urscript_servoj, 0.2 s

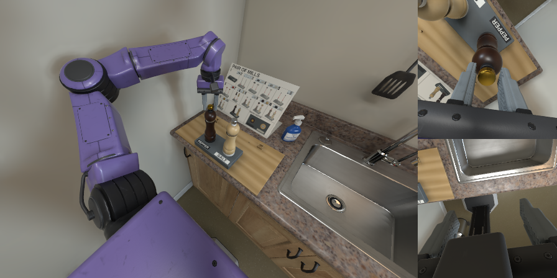R joints 142 0 18 25 59 -161 80, 552 -200 487, 0 0 -100, 0 -100 0, 94. L joints 150 60 40 97 79 113 -154, 484 369 253, 0 0 -100, -61 79 0, 34. Torso joints 803. Base. Head 41 49. Camera 109 51 603, 50 43 -75, 66 -75 0
servoj([2.4772, -0.0038, 0.3115, 0.4407, 1.0375, -2.8119, 1.4001]) # right
rq_move(0) # right
servoj([2.6241, 1.0447, 0.6907, 1.6941, 1.3873, 1.9690, -2.6937]) # left
rq_move(163) # left
set_torso([0.803])
set_base([0.000, 0.000, 0.0000])
set_head([0.7160, 0.8492])

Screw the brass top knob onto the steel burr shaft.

servoj([2.4781, -0.0033, 0.3113, 0.4421, 1.0363, -2.8105, 1.3986]) # right
servoj([2.6215, 1.0402, 0.6901, 1.6944, 1.3857, 1.9704, -2.6844]) # left
rq_move(150) # left
set_base([0.000, 0.000, 0.0001])
